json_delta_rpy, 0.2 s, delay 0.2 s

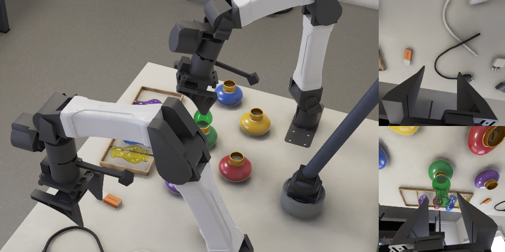R 298 -117 125, 26 11 -96, -44 90 -2, 66. L 397 296 108, -3 -5 -100, 4 100 -5, 75. Camera -78 1066 1100, 25 -72 -65, -93 -36 4

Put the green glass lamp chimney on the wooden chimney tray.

{"right": {"position": {"x": 0.0, "y": 0.0, "z": -1.9}, "grip": 0.58}}
